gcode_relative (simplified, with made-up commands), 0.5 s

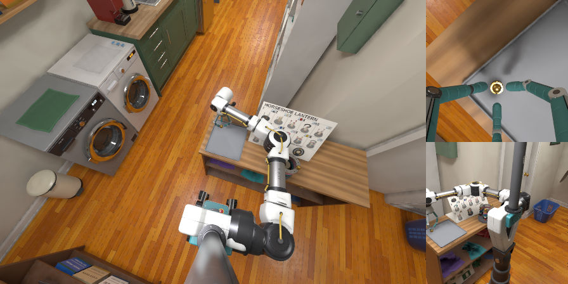R 642 97 48, 0 0 -100, -96 -27 0, 34, tips 0 -24 200, 20 12 200, -20 12 200. Base. Camera 63 12 1009, 40 10 -91, 25 -97 0

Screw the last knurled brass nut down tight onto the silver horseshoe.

G91 G1 X-0.3 Y1.4 Z-29.9 A0.0 B0.0 C0.0 S34.5
